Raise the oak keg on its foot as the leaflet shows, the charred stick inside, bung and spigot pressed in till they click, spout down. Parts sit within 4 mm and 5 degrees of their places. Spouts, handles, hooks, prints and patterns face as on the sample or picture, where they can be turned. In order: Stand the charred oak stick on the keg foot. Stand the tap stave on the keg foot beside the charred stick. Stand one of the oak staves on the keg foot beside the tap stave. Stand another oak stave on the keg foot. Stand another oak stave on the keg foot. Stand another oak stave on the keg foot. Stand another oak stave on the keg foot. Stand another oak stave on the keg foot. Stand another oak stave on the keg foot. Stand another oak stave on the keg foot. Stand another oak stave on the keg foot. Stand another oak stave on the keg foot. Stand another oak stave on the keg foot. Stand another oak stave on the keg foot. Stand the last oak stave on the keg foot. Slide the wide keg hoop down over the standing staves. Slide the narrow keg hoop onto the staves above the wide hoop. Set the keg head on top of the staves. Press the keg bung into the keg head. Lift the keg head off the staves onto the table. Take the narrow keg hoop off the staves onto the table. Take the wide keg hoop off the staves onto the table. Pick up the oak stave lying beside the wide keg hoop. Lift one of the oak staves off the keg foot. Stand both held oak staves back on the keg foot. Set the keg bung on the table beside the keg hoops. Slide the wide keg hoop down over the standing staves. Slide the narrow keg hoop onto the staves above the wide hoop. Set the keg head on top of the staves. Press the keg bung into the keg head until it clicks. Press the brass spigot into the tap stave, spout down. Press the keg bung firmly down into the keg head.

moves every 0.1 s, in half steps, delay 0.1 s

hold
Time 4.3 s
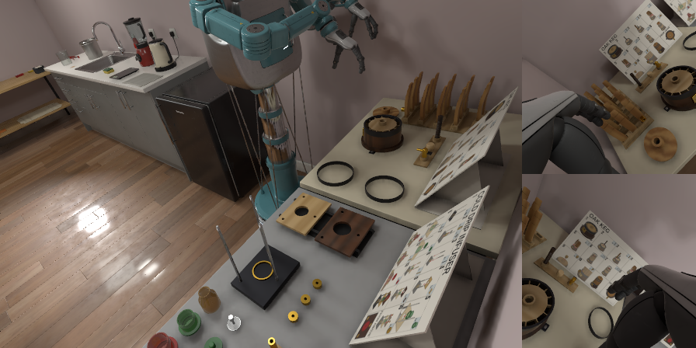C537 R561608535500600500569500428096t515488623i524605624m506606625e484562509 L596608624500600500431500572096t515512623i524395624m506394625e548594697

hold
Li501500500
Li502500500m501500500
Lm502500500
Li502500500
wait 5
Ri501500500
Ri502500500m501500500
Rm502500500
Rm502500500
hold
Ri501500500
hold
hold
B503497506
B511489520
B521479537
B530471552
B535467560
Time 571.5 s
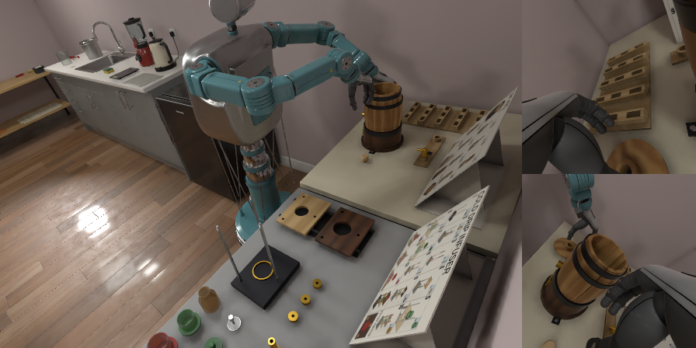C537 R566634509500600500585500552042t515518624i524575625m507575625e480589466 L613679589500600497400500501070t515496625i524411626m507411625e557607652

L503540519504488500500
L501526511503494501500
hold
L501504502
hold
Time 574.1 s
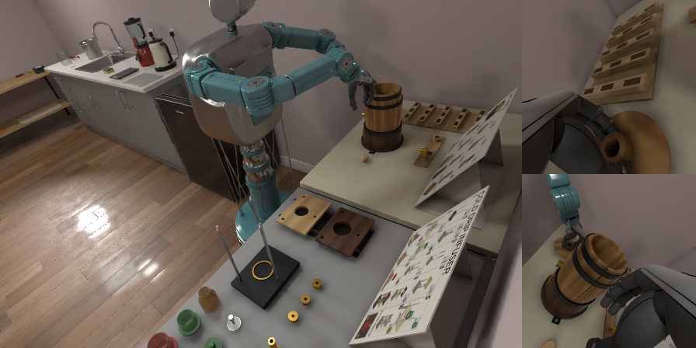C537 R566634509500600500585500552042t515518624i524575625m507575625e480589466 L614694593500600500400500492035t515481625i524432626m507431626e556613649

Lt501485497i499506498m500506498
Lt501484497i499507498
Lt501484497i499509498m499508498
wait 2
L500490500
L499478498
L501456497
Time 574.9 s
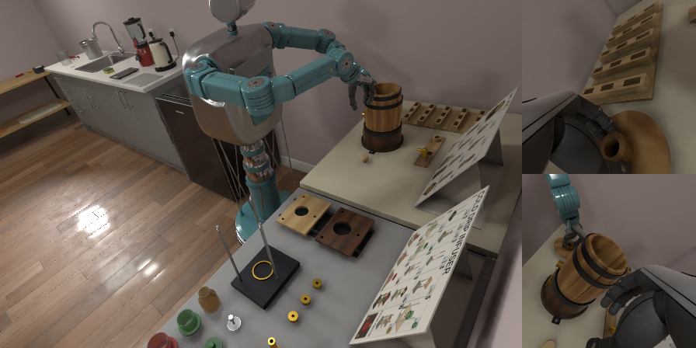C537 R566634509500600500585500552042t515518624i524575625m507575625e480589466 L614693593500600500400500492032t515479624i524432626m506432626e556612649

L500436496500502500500
L496416488500506500500e506460517
L493402481500506500500
L490394476500508500500
L490390471500510500500
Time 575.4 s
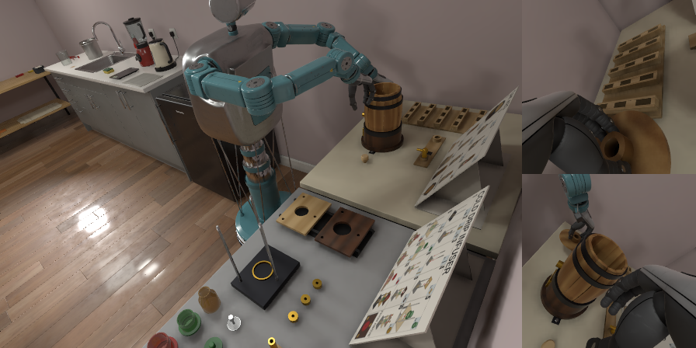C537 R566634509500600500585500552042t515518624i524575625m507575625e480589466 L613672590500600500400500496032t515479624i524432626m506432626e557603654

L489390470501510502500
L488392468501510502500
L488392468500512500500e510464493
L489396465500512500500e512462488
L486408458500514500500
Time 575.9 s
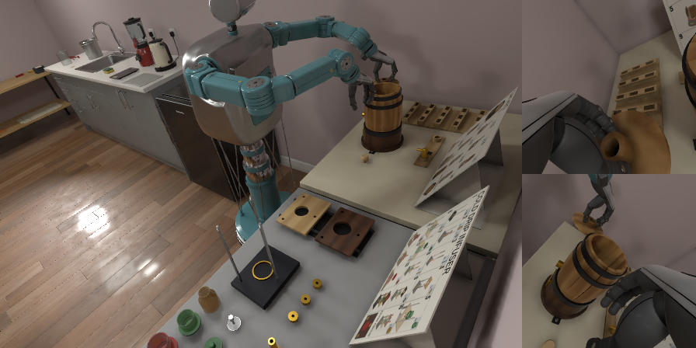C537 R566634509500600500585500552042t515518624i524575625m507575625e480589466 L610643582500600500400500506032t515479624i524432626m506432626e560594652

L483426448500518500500
L479446439500522500500
L476464429501524502500
L473482418500528500500
L471496410500530500500
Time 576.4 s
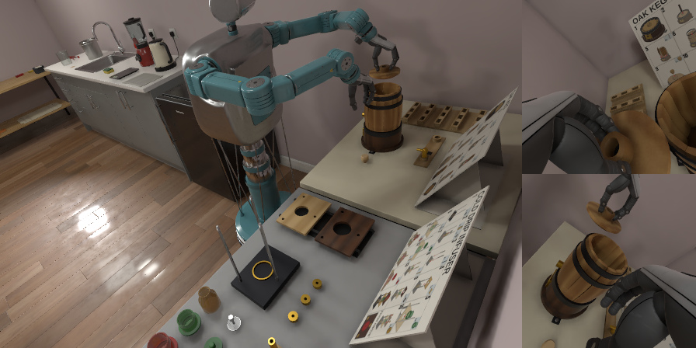C537 R566634509500600500585500552042t515518624i524575625m507575625e480589466 L604628566500600500403500525032t515479624i524432626m506432626e564591642

L471504414500530500500e514500446
L473504422498528501500e511498450
L478502437498522501500e506500459
L482502451500516500500
L488502466499512498500
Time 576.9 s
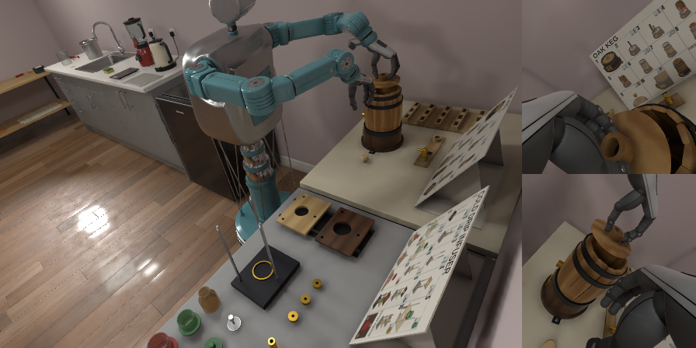C537 R566633509500600500585500552042t515518624i524575625m507575625e480589466 L597629546500600500412500547032t515479624i524432626m506432626e567591629

L492502479
L497500490498504501500
hold
L501500502500500500500
hold
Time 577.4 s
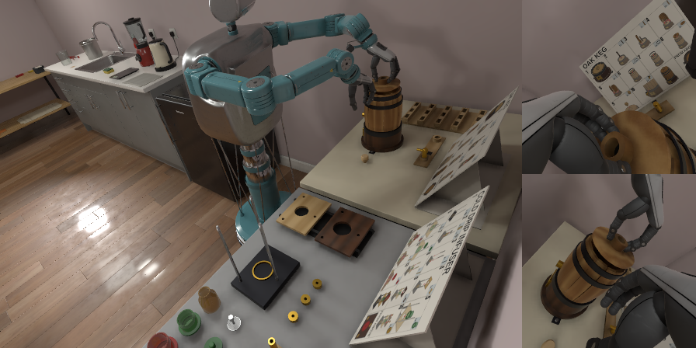C537 R566634509500600500585500552042t515518624i524575625m507575625e480589466 L596629542500600500414500551032t515479624i524432626m506432626e567592627

L500500500
hold
L500504500
L500508500502500499500
L500510500
L500512500
